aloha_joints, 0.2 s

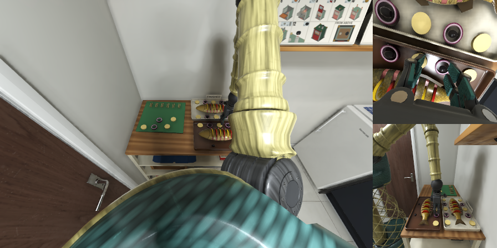R joints 133 36 -41 115 51 -13 -60, 394 -687 57, 1 0 -100, -66 -75 -1, 56. Torso joints 827. Base. Head -40 51. Camera 107 -54 790, 49 -41 -77, -65 -76 0
[2.324, 0.632, -0.709, 2.009, 0.891, -0.226, -1.056, 0.50, 0.827, 0.000, 0.000, 0.000, -0.703, 0.881]

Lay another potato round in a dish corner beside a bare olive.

[2.293, 0.545, -0.652, 2.025, 0.910, -0.238, -0.982, 0.50, 0.827, 0.000, 0.000, -0.001, -0.702, 0.881]
